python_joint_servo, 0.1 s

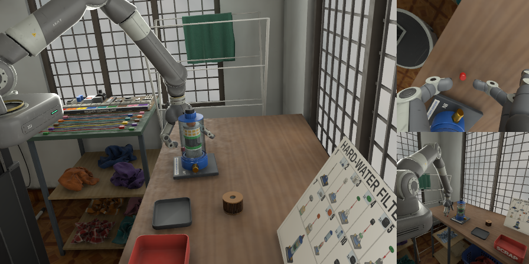R joints -46 53 -7 95 1 37 -19, 496 377 870, 0 0 -100, 75 67 0, 41, tips 0 -33 158, 30 124 157, 0 31 160, -30 122 159. Torso joints 871. Base. Camera 844 -839 1437, -21 90 -38, 98 19 -8
arm.servo_j([-0.809, 0.929, -0.127, 1.657, 0.024, 0.653, -0.325])
arm.gripper.move(0.041)
arm.move_thumb(0.000, -0.033, 0.158)
arm.move_index(0.030, 0.124, 0.157)
arm.move_middle(0.000, 0.031, 0.160)
arm.move_ring(-0.030, 0.122, 0.159)
torso.move(0.871)
base.move(0.000, 0.000, 0.000)

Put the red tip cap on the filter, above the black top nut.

arm.servo_j([-0.806, 0.958, -0.122, 1.645, 0.031, 0.633, -0.319])
arm.gripper.move(0.034)
arm.move_thumb(0.000, -0.030, 0.157)
arm.move_index(0.030, 0.124, 0.158)
arm.move_middle(0.000, 0.027, 0.159)
arm.move_ring(-0.030, 0.125, 0.157)
